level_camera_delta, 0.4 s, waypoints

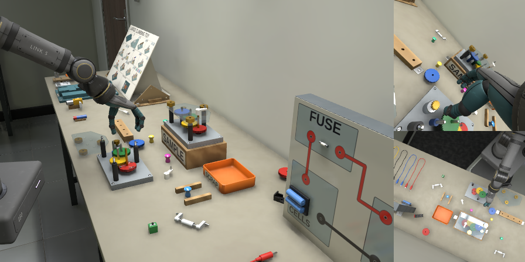R -209 421 993, -1 100 0, 91 1 42, 57, tips 13 5 104, 18 74 105, 3 74 105. Base. Camera 1321, 0 40 92, 100 1 0

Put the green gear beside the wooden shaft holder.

R495525450500466500501t500501500i499499500m500499500 B500500500
